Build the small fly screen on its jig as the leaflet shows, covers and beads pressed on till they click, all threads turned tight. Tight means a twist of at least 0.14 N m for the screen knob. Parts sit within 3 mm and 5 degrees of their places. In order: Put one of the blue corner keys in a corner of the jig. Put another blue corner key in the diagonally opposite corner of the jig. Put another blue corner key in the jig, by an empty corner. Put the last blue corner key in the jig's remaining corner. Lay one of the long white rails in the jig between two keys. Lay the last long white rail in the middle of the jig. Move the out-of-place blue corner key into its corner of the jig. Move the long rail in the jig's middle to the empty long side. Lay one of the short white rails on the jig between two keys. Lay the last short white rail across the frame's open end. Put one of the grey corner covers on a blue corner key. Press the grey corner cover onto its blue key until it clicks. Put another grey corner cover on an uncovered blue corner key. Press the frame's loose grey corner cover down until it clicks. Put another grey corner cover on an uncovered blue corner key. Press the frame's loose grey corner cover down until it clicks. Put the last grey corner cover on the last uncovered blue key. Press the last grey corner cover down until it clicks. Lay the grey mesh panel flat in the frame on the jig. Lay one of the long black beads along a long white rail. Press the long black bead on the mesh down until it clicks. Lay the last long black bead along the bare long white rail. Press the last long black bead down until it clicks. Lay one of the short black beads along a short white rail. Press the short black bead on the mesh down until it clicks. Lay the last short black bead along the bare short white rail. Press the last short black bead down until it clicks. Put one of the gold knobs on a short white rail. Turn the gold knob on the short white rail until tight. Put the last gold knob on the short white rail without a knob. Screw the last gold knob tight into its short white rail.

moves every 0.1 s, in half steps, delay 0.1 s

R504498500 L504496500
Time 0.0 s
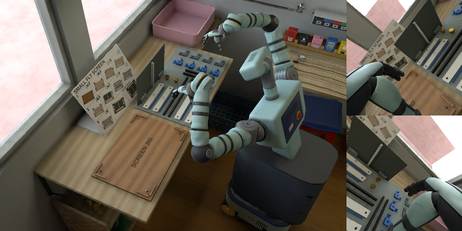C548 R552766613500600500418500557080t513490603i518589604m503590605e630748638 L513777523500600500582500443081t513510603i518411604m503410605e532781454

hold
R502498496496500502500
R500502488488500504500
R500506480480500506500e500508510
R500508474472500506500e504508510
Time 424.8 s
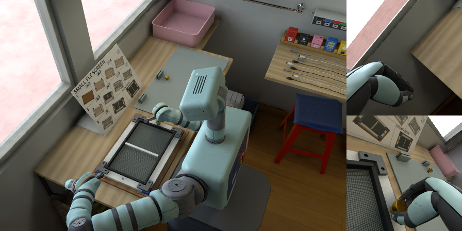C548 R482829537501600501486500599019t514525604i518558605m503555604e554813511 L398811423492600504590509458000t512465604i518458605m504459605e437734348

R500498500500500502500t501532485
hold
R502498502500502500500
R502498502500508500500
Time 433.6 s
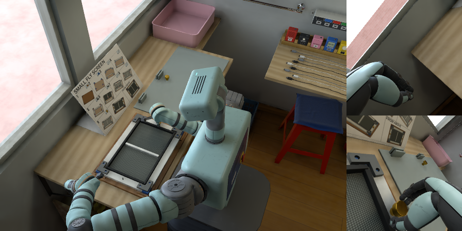C548 R482829537500600500502500600035t512515604i518563606m503563605e550814505 L398812423492600504590509458000t512465604i518458605m504459605e437734348

R504482500500504500500
R504470500
R502462504t501498500i500503500m501503500
R504464528500496500500t501497500
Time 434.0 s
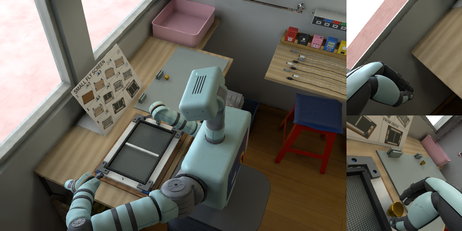C548 R482826537500600500503500600035t512515604i518563606m503563605e547815502 L398812423492600504590509458000t512465604i518458605m504459605e437734348

R508472558500490500500e504488552
R512484582500486500500m500501500e526478586
R514494596500482500500e544466602
R516496600500480500500e552456602
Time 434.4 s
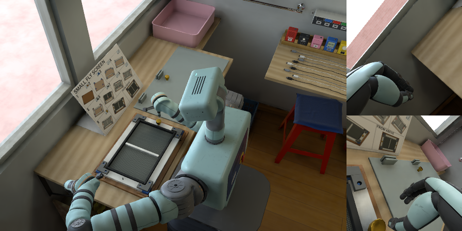C548 R483820548500600500497500600040t513513604i518566606m504566605e548812511 L398812423492600504590509458000t512465604i518458605m504459605e437734348

R516498600500480502500e554448596
R516498600500480502500
R516498600500480500500
R514498600500480502500
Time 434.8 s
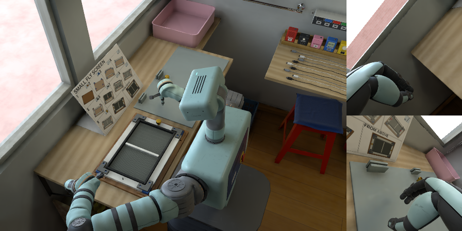C548 R486820570501600500482500598040t513513604i518566606m504566605e559802532 L398811423492600504590509458000t512465604i518458605m504459605e437734348

R514498600502480502500
R514500600502478502500
R516498600502480502500
R516498600500480500500
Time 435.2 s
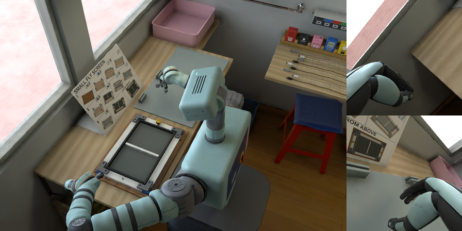C548 R488820589501600500469500595040t513513604i518566606m504566605e565791543 L398811423492600504590509458000t512465604i518458605m504459605e437734348

R514500598500480500500
R514500596502480502500
R514502592502480502500
R512508580502484500500
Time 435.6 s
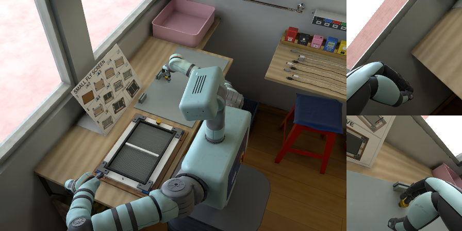C548 R492821614500600499453501588040t513513604i518566606m504566605e562782550 L398811423492600504590509458000t512465604i518458605m504459605e437734348

R510512566502488500500
R506518542502492500500
R504524520502496500500
R502516506502498500500
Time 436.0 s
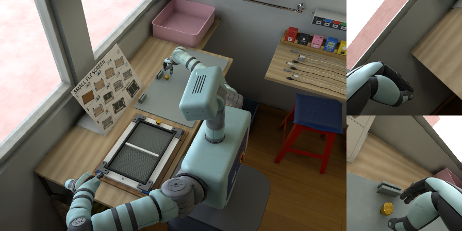C548 R494824629500600499444501583040t513513604i518566606m504566605e553776553 L398811423492600504590509458000t512465604i518458605m504459605e437734348

hold
R502498496
hold
hold
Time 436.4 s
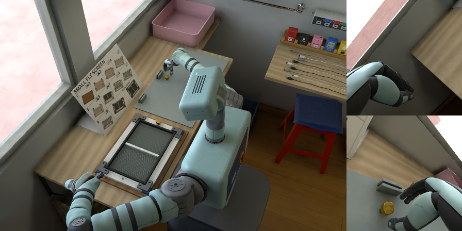C548 R494826630500600500443500582040t513513604i518566606m504566605e551776553 L398811423492600504590509458000t512465604i518458605m504459605e437734347

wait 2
R500494496
hold
R502496496
hold
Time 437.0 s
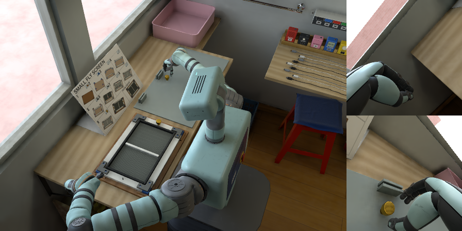C548 R493826630500600500444500583040t513513604i518566606m504566605e552776553 L398811423492600504590509458000t512465604i518458605m504459605e437734348

hold
R494508498500498500500
R490520498500496500500
R490526498
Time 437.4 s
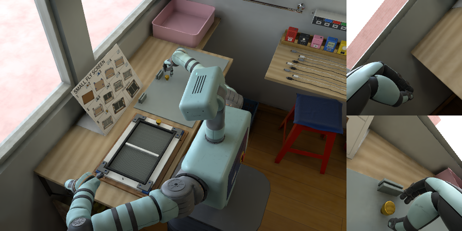C548 R493827630500600500443500582040t513513604i518566606m504566605e551777553 L398811423492600504590509458000t512465604i518458605m504459605e437734348

R494526498500498500500 Lt501497499
R500520498
R502514496
R502506496
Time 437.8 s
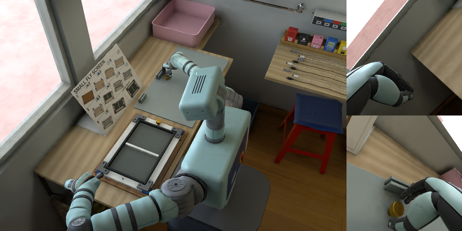C548 R491833630500600500442500581040t513513604i518566606m504566605e546777552 L398812423492600504590509458000t512465604i518458605m504459605e437734348

hold
hold
Rt500505501i500494500m500495500
hold
Rt500505500i500494500m500495500
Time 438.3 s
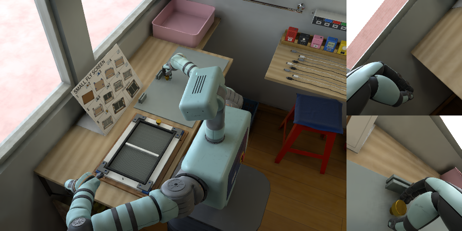C548 R491835630500600500442500581040t513513604i518566606m504566605e546777552 L398811423492600504590509458000t512465604i518458605m504459605e437734348

Rt500505500i500494500m500494500
Rt500506500i500494500m500495500
Ri500494500m500494500
Rt500501500i500499500m500494500
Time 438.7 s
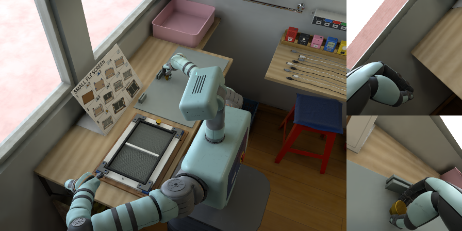C548 R491835630500600500442500581027t513519605i518558606m504559606e546777552 L398811423492600504590509458000t512465604i518458605m504459605e437734348

Rm500494499
Rt500510498i500493498m500498499
Rt501518495i499488497m500497498
Rt501519495
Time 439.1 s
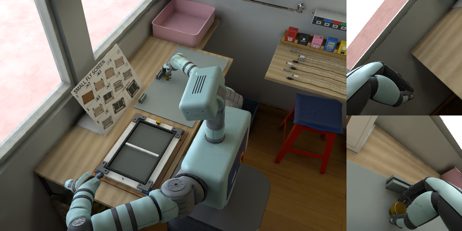C548 R491834630500600500442500581023t513519605i518556606m504554606e546777552 L398811423492600504590509458000t512465604i518458605m504459605e437734348

Rm500495498
R500482496i500488496
R500458494
R496440478500494500500t502517495
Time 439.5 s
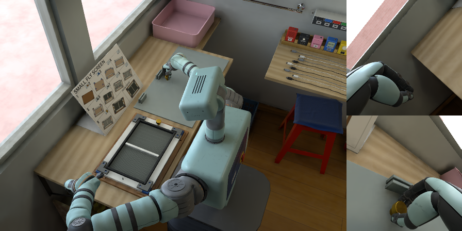C548 R491833630500600500442500581021t512521605i518555606m503555605e546777552 L398811423492600504590509458000t512465604i518458605m504459605e437734348

R488436448500488500500t502519495i499488496m500494498
R480448418500484500500t503521493i499486495
R476468400500484500500t503522493i498485495m501493497
R474484394500482500500
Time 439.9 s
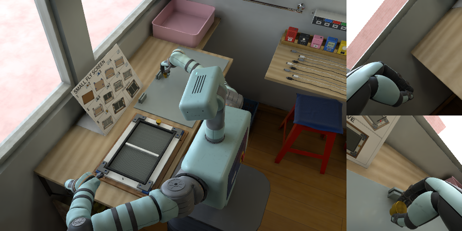C548 R488822620500600500436500577020t512522605i519555606m503555605e557779551 L398811423492600504590509458000t512465604i518458605m504459605e437734347

R472492394498482500500
R472494394498482500500
R472496394498482500500
R472496394498482500500
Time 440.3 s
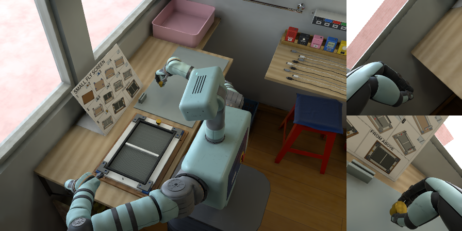C548 R483820600501600501428500569020t512522605i517555606m504554605e565784548 L398811423492600504590509458000t512465604i518458605m504459605e437734348

R474494394498482500500
R474494392498482500500
R472494392498482500500
R472494394498482500500
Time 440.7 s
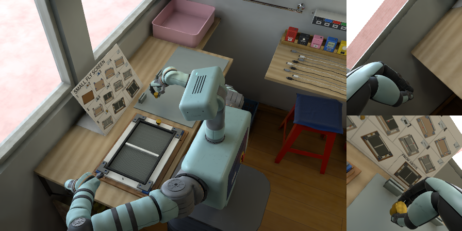C548 R476820574501600501418500557020t512522605i517555606m504554605e566788545 L398811423492600504590509458000t512465604i518458605m504459605e437734348

R472494394498482500500
R472494394498482500500
R472496394498482502500
R472494394498482502500
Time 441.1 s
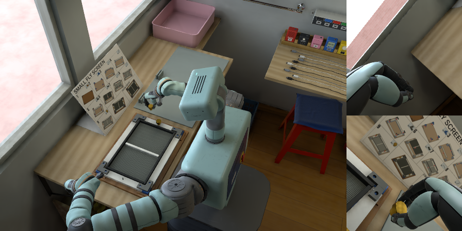C548 R470819551501600501411501546020t512522605i517555606m504554605e562792542 L398811423492600504590509458000t512465604i518458605m504459605e437734348

R474494394498482500500
R474494396498482500500 Lt500497499
R474494396500482500500
R474494398500484500500
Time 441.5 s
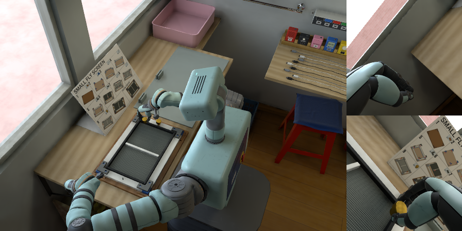C548 R464819531501600500406500535020t512522605i517555606m504554605e554797537 L398811423492600504590509458000t512465604i518458605m504459605e437734348

R474494396498484500500
R474494396498482500500
R474494396498482500500
R474494398500482500500
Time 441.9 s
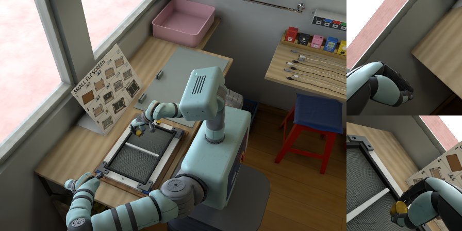C548 R458818508501600500403501523020t512522605i517555606m504554605e542801530 L398812423492600504590509458000t512465604i518458605m504459605e437734348

R474494398500482500500
R476494396498482500500
R476494398498484500500
R474496398498484502500
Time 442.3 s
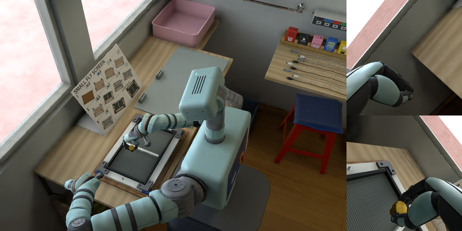C548 R451818483501600500400501508020t512522605i517555606m504554605e530804519 L398812423492600504590509458000t512465604i518458605m504459605e437734348

R474496400500482502500
R478502408500484500500e446478474
R482512422498486500500e444464500
R488522446498490500500e462472508
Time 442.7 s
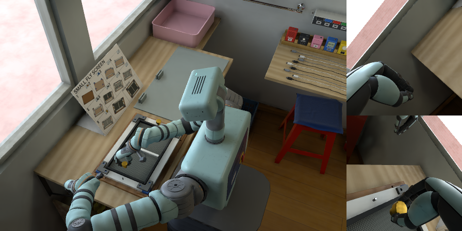C548 R445818463501600501400501497020t512522605i517555606m504554605e518802509 L398812423492600504590509458000t512465604i518458605m504459605e437734348

R496530476e488490504
R500526494e502500504
Rt504522493m500494498
hold
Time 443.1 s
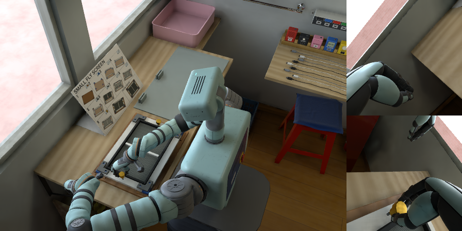C548 R443823453501600501400501491020t512522605i517555606m504554605e513799509 L398812423492600504590509458000t512465604i518458605m504459605e437734348

hold
R502498500
R504498500500500502500
R504500502502500504500
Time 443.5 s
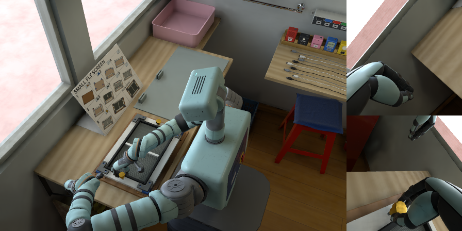C548 R443824453501600500400501491020t513522605i517555606m503554605e513799509 L398812423492600504590509458000t512465604i518458605m504459605e437734348

R504502502
R504504502
R502506502
R502506500
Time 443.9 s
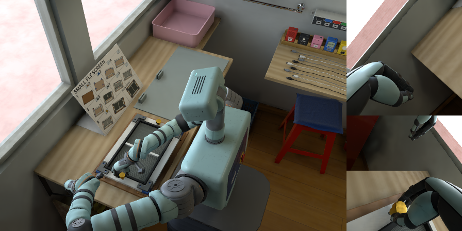C548 R443825453499600501400500491020t513522605i517555606m503554605e514799510 L398812423492600504590509458000t512465604i518458605m504459605e437734348

R502506500
R502506500
R504504502
hold
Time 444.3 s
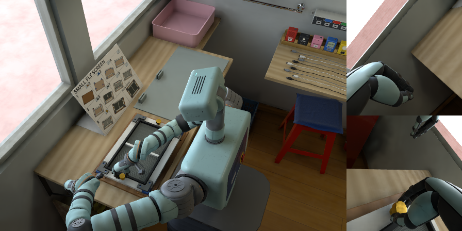C548 R443828453500600501400500491020t513522605i517555606m503554605e514800509 L398812423492600504590509458000t512465604i518458605m504459605e437734348

hold
R502498500500532500500t502521493i500485495
R502498500500566502500t501519494
R502498500500578502500i500486495m501495498
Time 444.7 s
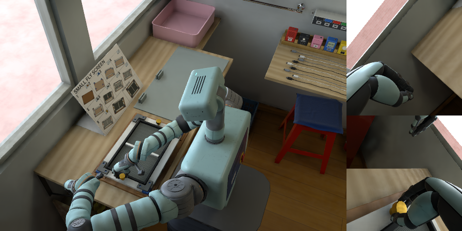C548 R443828453500600501400500501020t513522605i517555606m503554605e515801507 L398812423492600504590509458000t512465604i518458605m504459605e437734348

R502498500500574500500t502518495i499487496e508518410
R504498500500546500500t503518495
R504498500500518502500t504517495i499488496
Rt505517495m500494498
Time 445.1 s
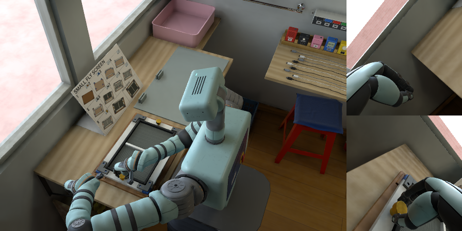C548 R443828453500600501412499547020t511522604i518555606m504555605e517806490 L398812423492600504590509458000t512465604i518458605m504459605e437734348

hold
Rt503512497i499491497m500496498
R502498500t500504499i499497499m500499499e492494508
Rt499499500i499500500m500501500e488492514
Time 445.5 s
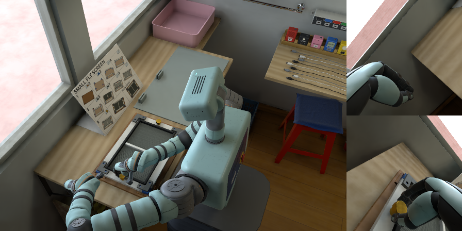C548 R443828453499600501413499549020t512522605i519555606m503555605e517806489 L398812423492600504590509458000t512465604i518458605m504459605e437734348

R502498502498498500500t499499500i500501500m500501500
R502498502498492498500t500498500i500502500m500502500e488492522
R502498502498458498500t500498500i500502500m500503500
R502496502500422500500t500495500i500506500m500506500
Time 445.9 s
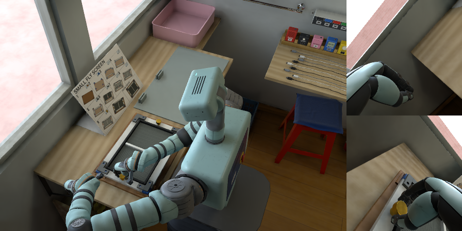C548 R443828453500600500411500546024t511520605i519557606m503557605e515804493 L398812423492600504590509458000t512465604i518458605m504459605e437734348

R504496504500406500500t501495500
R504496502498402500500t501497500
R502496502498400500500t501499500i499501500e484444582
R502496502498400500500t501500500
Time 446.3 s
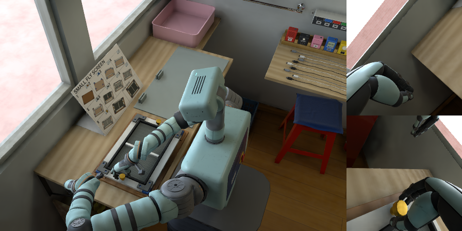C548 R443828453500600501401500483034t511515605i519563606m503563605e512795515 L398812423492600504590509458000t512465604i518458605m504459605e437734348

R502496502498402500500
R502496502498402500500e466446524
R500494502498402500500
R500494502498402500500t500503500i500495500m500497500e460470478
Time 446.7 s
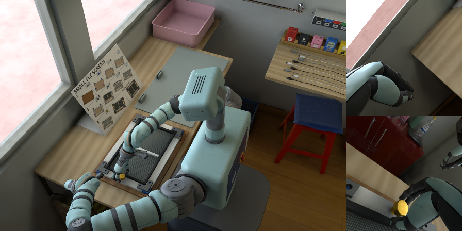C548 R443828453500600501439501421035t512515605i518563606m503563605e506783525 L398812423492600504590509458000t512465604i518458605m504459605e437734347

R500494500498402500500t500506500i500493500m500495500
R502496498498402500500m500495500
R502496500500402500500t500505500i500498499m500495500
R502496500500410500500t500501500i500496499m500499500
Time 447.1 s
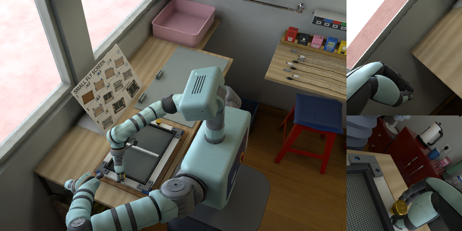C548 R443828453500600500509500400026t512520605i518558606m503559605e497777518 L398812423492600504590509458000t512465604i518458605m504459605e437734347

R502496500500444500500t501506498i500493498m500499499
R504496500500488500500t501511497i500489498m500498499
R506496502502540500500t501514496i500489497m500497499
R504496502502578500500t500510498i500491498
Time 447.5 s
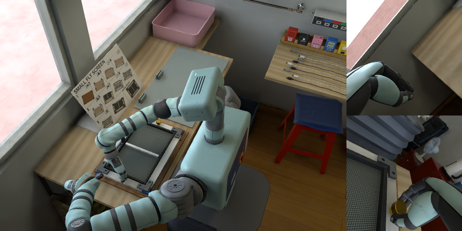C548 R442828453500600499548499412023t513521604i518557605m503556605e491774508 L398812423492600504590509458000t512465604i518458605m504459605e437734348

R504496502500594500500t502508498i499492498m500499500
R504496502500598502500t503509498i499491498
R504496500500600502500t504511498e544518548
R502498500498600502500t504512497i499489497m500498499
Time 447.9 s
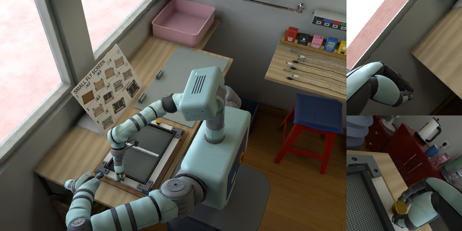C548 R443828453500600501486501401021t511522604i518556606m503555605e500778522 L398811423492600504590509458000t512465604i518458605m504459605e437734347

R504498500498598502500t504514497i499488497m500497499
R504496498498598500500t504514496e530546490
R502496498498598502500 Lt501497499
R502498498500600502500t505513497i499489497
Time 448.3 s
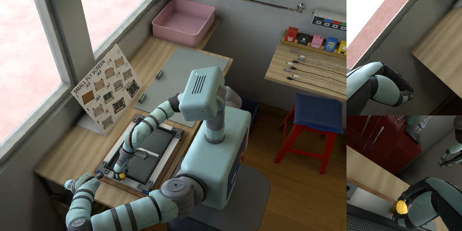C548 R443828453501600501422501437020t511522604i518556606m503555604e507784525 L398812423492600504590509458000t512465604i518458605m504459605e437734347

R502498498500600502500t505511497i499490497m500499499
R502496498500600502500m500499500
R502496498500598502500t504510498i499491497
R502496498500592502500t504512497i499490497
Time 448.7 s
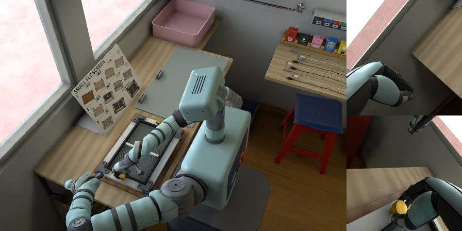C548 R443828453501600499400501506021t512522604i518556606m503555604e511797510 L398812423492600504590509458000t512465604i518458605m504459605e437734348

R502496500502558502500t504513497
R504496500502522500500
R502496500
hold
